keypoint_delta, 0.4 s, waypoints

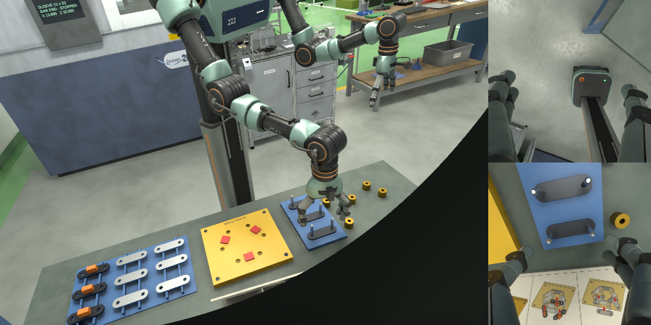R 133 594 540, 0 100 0, 99 0 17, 88, tips 0 -55 146, 12 50 147, -12 50 147. L 437 470 986, 0 100 0, -68 0 -74, 126, tips 0 75 145, 12 -74 147, -12 -74 147. Base. Camera 680, -8 58 81, 99 14 0

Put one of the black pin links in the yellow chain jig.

R499502500505500500496499498t500503500i500501500m500501500 L500500500 B500500500
